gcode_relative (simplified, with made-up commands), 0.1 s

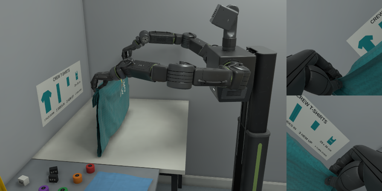R 596 -487 362, 20 -4 -98, 97 -16 20, 0, tips 14 31 104, 19 44 106, 6 44 107, -11 39 102, -23 40 91. L 696 110 362, 47 -8 -88, -87 14 -47, 0, tips 14 -34 103, 19 -46 107, 5 -45 106, -11 -39 102, -24 -40 92. Base. Camera 456 1356 775, 1 -94 -34, -100 -1 -3

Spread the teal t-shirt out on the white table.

T1 G91 G1 X-9.2 Y1.2 Z-9.0 A0.3 B0.4 C0.0 S0.0
T2 G91 G1 X-9.1 Y1.9 Z-8.8 A0.1 B0.8 C0.1 S0.4
